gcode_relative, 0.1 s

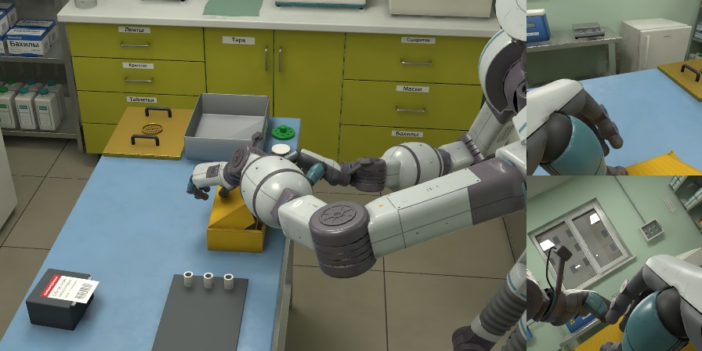R 627 -115 163, 73 65 -23, 68 -63 39, 24, tips 21 36 153, 30 80 155, 6 80 154. L 806 -132 114, 2 -50 -87, -100 3 -5, 24, tips 21 -36 153, 30 -80 155, 6 -81 155. Base. Camera 511 1496 1247, 8 -83 -55, -100 -10 0

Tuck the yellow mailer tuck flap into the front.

T1 G91 G1 X2.3 Y0.1 Z-6.1 A0.0 B0.0 C0.0 S24.4
T2 G91 G1 X-0.3 Y0.1 Z-0.6 A0.0 B-0.2 C0.0 S27.7
